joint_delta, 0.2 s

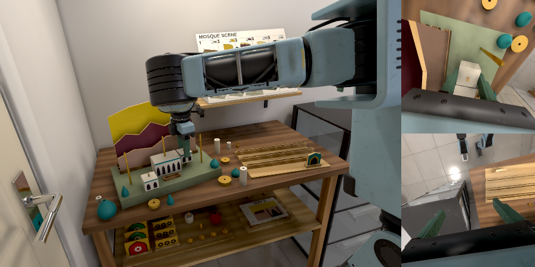R joints 100 38 -82 125 -86 97 -93, 341 -132 279, 0 0 -100, 0 100 0, 110. L joints 85 71 -96 89 -95 70 -61, 429 494 95, 0 0 -100, -98 -17 0, 43. Torso joints 506. Base. Camera -337 633 513, 88 -23 -41, -28 -96 -5

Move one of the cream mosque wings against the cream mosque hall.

L496500499496500496497490 B500500500
